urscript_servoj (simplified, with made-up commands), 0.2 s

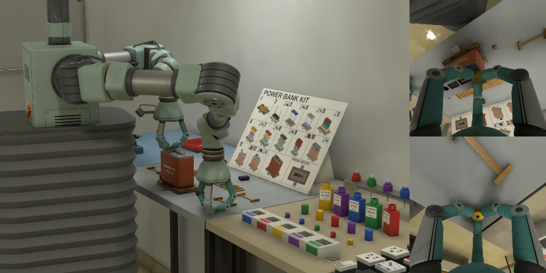R joints 96 46 -127 122 -126 71 -53, 391 -233 1, 0 0 -100, 39 -92 0, 14, tips 0 -16 132, 14 7 131, -13 7 131. L joints 92 29 -96 129 -124 102 172, 359 88 116, 0 0 -100, -23 97 0, 16, tips 0 16 133, 15 -8 133, -14 -8 133. Torso joints 350. Base. Camera -219 -1910 577, 32 92 -20, 94 -33 -1
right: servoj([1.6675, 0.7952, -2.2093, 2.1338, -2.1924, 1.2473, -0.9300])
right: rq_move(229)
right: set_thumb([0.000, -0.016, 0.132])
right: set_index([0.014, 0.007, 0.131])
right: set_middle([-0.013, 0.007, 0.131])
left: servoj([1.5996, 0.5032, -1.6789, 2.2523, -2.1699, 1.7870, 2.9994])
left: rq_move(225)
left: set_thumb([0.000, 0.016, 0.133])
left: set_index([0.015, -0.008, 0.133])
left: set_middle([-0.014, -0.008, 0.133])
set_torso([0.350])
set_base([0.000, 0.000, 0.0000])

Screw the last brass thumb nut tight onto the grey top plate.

right: servoj([1.6673, 0.7946, -2.2092, 2.1328, -2.1916, 1.2473, -0.9307])
right: rq_move(255)
right: set_thumb([0.000, -0.010, 0.128])
right: set_index([0.005, 0.000, 0.124])
right: set_middle([-0.004, 0.002, 0.125])
left: servoj([1.5968, 0.5021, -1.6765, 2.2478, -2.1703, 1.7908, 3.0142])
left: rq_move(253)
left: set_thumb([0.000, 0.015, 0.131])
left: set_index([0.011, -0.006, 0.130])
left: set_middle([-0.011, -0.007, 0.131])
set_base([0.000, 0.000, 0.0001])
